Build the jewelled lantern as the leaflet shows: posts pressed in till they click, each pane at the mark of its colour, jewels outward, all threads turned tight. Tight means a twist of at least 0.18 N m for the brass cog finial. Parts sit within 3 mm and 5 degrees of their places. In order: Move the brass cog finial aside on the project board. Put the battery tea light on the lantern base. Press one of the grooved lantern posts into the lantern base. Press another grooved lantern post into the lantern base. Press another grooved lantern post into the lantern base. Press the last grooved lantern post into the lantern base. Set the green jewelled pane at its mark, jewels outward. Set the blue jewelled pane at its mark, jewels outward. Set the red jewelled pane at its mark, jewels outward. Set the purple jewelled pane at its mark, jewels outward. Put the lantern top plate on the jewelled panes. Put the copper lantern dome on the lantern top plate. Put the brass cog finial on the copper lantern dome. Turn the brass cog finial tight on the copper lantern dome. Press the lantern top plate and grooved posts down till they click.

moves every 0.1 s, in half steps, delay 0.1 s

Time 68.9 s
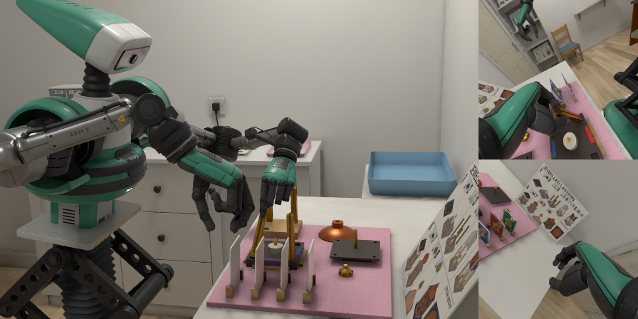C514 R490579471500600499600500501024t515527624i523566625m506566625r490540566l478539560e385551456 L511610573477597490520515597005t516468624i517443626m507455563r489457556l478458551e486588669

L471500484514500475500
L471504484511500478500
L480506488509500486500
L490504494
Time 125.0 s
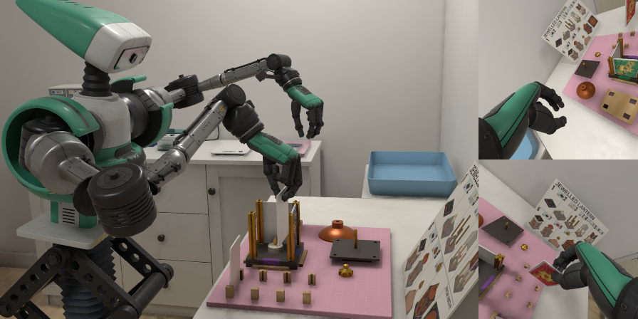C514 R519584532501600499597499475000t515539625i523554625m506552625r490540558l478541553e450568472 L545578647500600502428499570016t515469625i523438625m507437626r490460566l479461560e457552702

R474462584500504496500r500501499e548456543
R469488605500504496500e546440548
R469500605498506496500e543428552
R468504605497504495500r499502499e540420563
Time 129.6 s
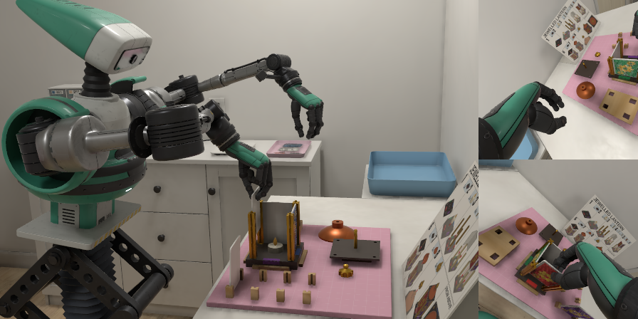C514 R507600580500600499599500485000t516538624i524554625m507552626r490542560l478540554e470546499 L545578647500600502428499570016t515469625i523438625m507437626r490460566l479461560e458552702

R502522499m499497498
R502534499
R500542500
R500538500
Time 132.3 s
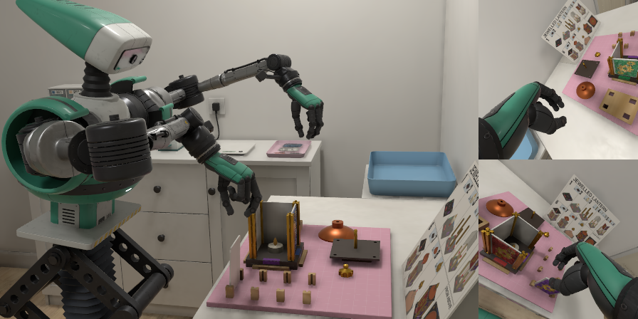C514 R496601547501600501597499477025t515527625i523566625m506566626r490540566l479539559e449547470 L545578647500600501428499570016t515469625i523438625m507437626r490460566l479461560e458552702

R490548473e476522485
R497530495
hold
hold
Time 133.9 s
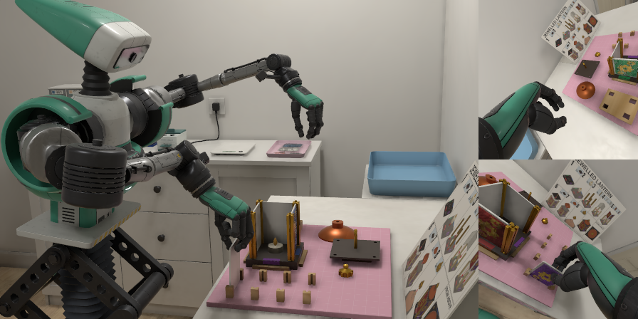C514 R493616539501600500597499476004t515537624i524556626m507555625r490540566l479539560e441555465 L545578647500600502428499570016t515469625i523438625m507437626r490460566l479461560e457551702

Rt500504500i500495500
Rt500503499i500498499m500499499
Rt501509497i499497498m499498498r500501498l500500498
Rt501514494i498496497m499496497r500500497
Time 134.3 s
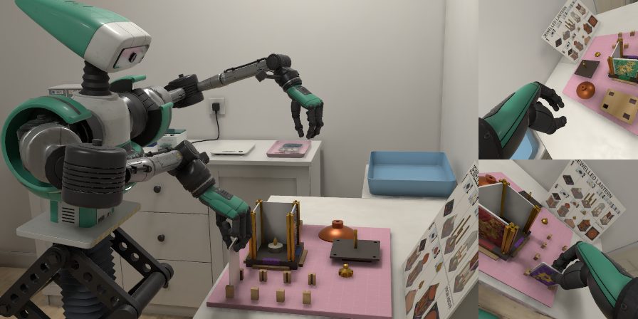C514 R493616539501600500597499476000t515538625i524553626m507553625r490540566l479539560e442555465 L545578647500600502428499570016t515469625i523438625m507437626r490460566l479461560e457551702

Rt501513495l501500497
Ri499493498m500494497r500500497
R500490500t501509497i499494498r500500497l501501497
R500472500t501508497m500495498
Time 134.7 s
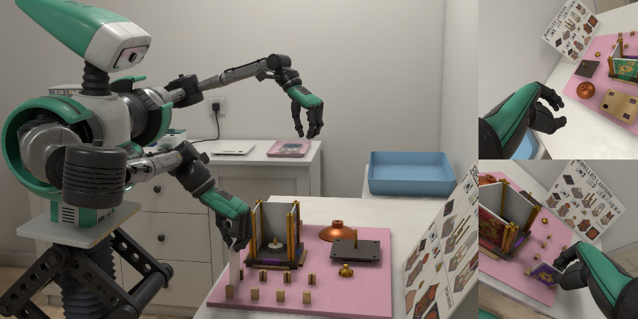C514 R493616539501600500597499476000t515540624i524553625m506553625r490540562l479539556e442555465 L545578647500600502428499570016t515469625i523438625m507437626r490460566l479461560e457551702

R500446500i499495498r500500497l500500498
R500420500t501508498i499496499m499496499l500500498e495462498
R498406501500498500500r500501497l500500498e490450498
R497400499498492501500t501508498l500501498
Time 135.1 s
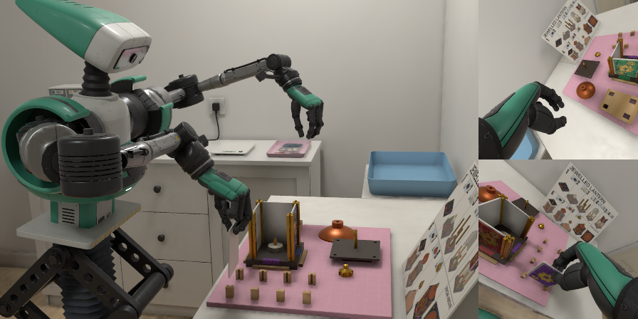C514 R493604539501600500597499476000t515539624i524553625m506553625r490540559l479540553e441550464 L545578647500600502428499570016t515469625i523438625m507437626r490460566l479461560e457552702

R498406501499480498500m500497498
R498426501499464498500r500501499l500501499
R500440500499454498500t501507497
R504446503501450497500
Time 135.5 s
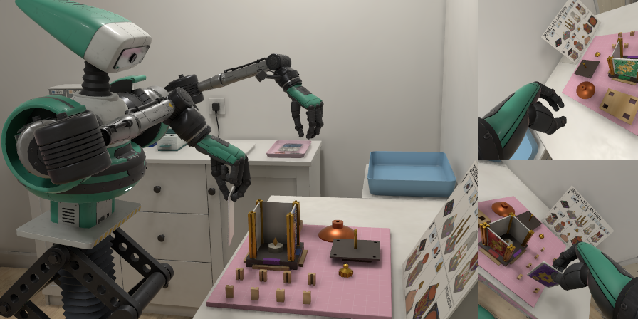C514 R493586539502600499600497495000t515539624i523553626m506553625r490541557l478541552e435543462 L545578647500600502428499570016t515469625i523438625m507437626r490460566l479461560e457551702

R507452510502448499500
R515462519502448499500
R522476529501448497500
R525488534501450497500e517500507
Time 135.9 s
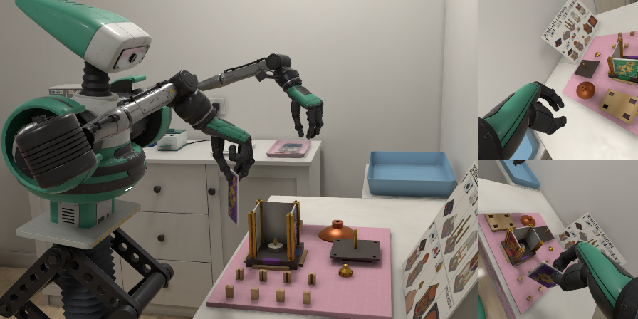C514 R495577542504600501595496531000t515539624i523553626m506553625r490542557l478541552e430543460 L545578647500600502428499570016t515469625i523438625m507437626r490460566l479461560e457552702

R528496535501450497500
R530500536502448499500
R529504537502448499500
R529504537504450498500i499497499r499501500
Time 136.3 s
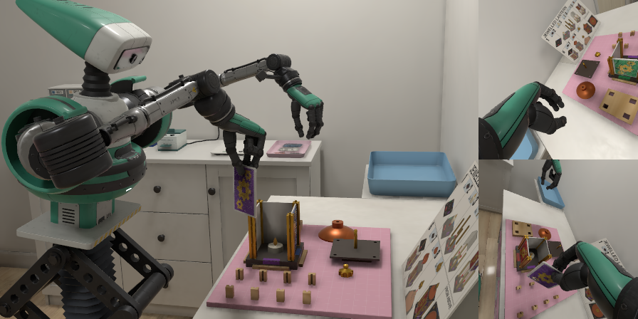C514 R501576550504600502577496563000t515539624i523553626m506553625r490542557l478541552e435544462 L545578647500600502428499570016t515469625i523438625m507437626r490460566l479461560e458552702

R530502539504450498500
R532502539504448498500
R534504543503450496500e556512541
R538506546502454499500
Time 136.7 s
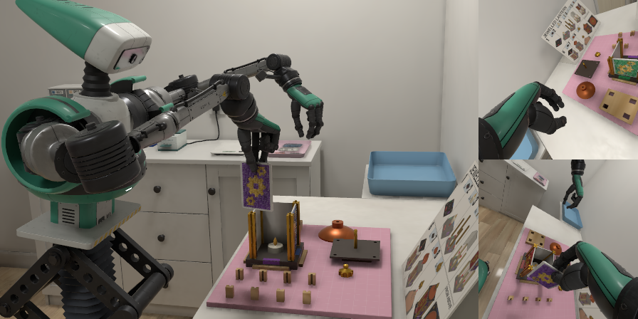C514 R508577558503600506549493587000t515539624i523553626m506553625r490542557l478541552e445548467 L545578647500600502428499570016t515469625i523438625m507437626r490460566l479461560e457552702

R534510543502464499500
R526518532
R514518518
R506510506
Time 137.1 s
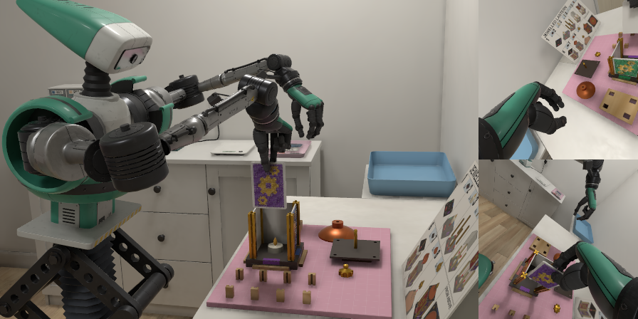C514 R514580566502600507530493595000t515539624i523553626m506553625r490542557l478541552e455551476 L545578647500600502428499570016t515469625i523438625m507437626r490460566l479461560e457552702

Rt500507499
hold
hold
R498504496504492500500
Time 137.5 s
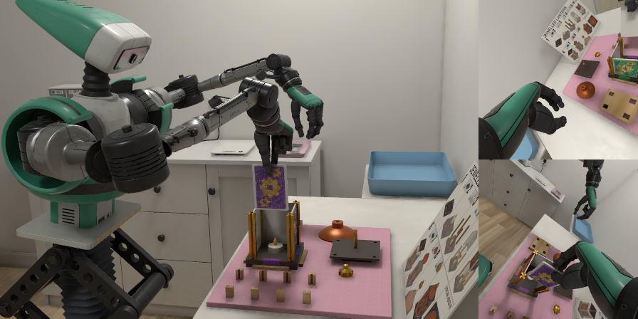C514 R515581566503600507531492595000t515539625i523553626m506553625r490542557l478541552e456551477 L545578647500600502428499570016t515469625i523438625m507437626r490460566l479461560e457552702

R497510495509484500500
R499510494507488501500
R501506497
R500502500
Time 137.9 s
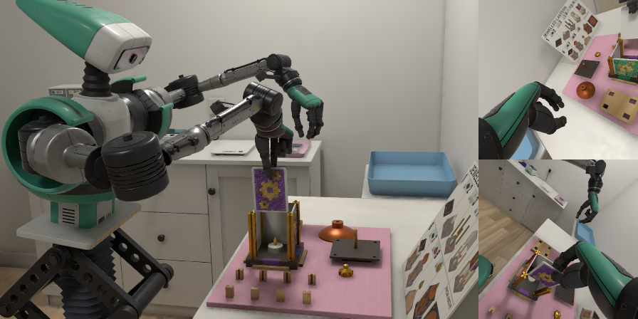C514 R515582565502599512524488596000t515539625i523553626m506553625r490542557l478541552e456555476 L545578647500600502428499570016t515469625i523438625m507437626r490460566l479461560e458552702

hold
hold
hold
R500498500495498503500
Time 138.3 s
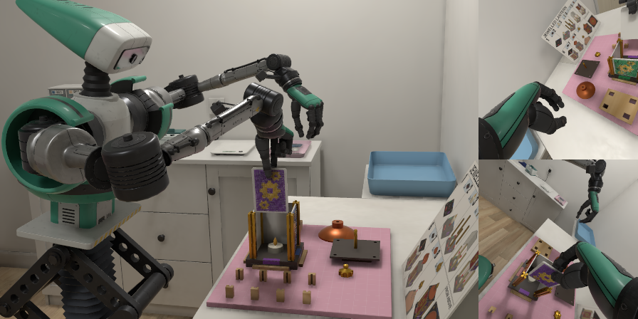C514 R515583565502599512524488596000t515539625i523553626m506553625r490542557l478541552e456555476 L545578647500600502428499570016t515469625i523438625m507437626r490460566l479461560e458552702

R501496502489496506500
R500500504
R499506503
R500508500
